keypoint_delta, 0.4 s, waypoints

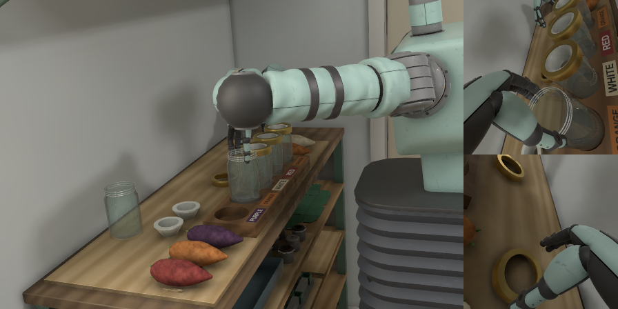R 27 481 1693, 0 100 0, -88 0 -48, 81, tips 13 -10 103, 18 88 105, 3 89 106. L -12 390 1242, 0 100 0, 32 -1 -95, 61, tips 13 -3 105, 17 -77 106, 3 -76 105. Base. Camera 539, -3 30 95, 100 9 0

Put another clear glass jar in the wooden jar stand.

R500500500495500498503500502t501501501i499500500m500500500 L500517499495501515506500488t501480499i500513500m500507499 B500500500
